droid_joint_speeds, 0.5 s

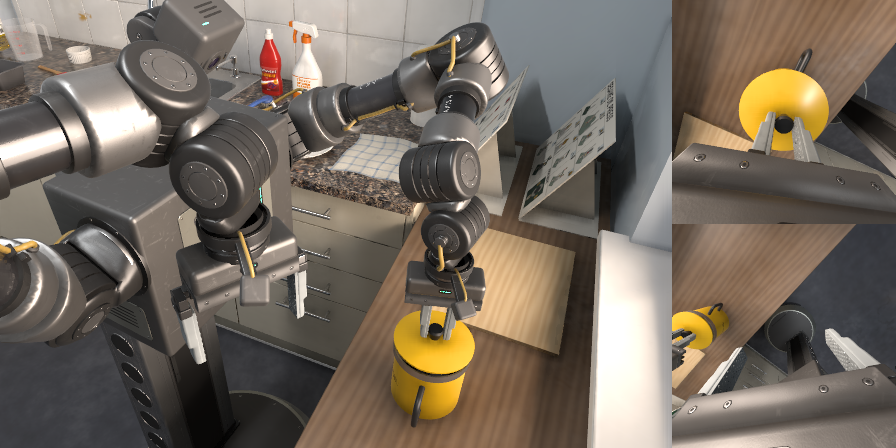R joints 153 34 -102 130 -72 55 -143, 326 -205 1198, 0 0 -100, -47 -88 0, 110. L joints 121 8 -109 105 -68 26 117, 474 62 1013, 0 0 -100, -94 -35 0, 24. Torso joints 686. Base. Camera 592 -495 1629, -38 70 -60, 88 48 1

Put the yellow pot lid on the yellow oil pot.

[0.00, 0.00, 0.00, 0.00, 0.00, 0.00, 0.00, 0.00, -0.04, -0.01, -0.01, 0.00, 0.01, -0.04, 0.01, 1.00, 0.000, 0.000, 0.000, 0.000]
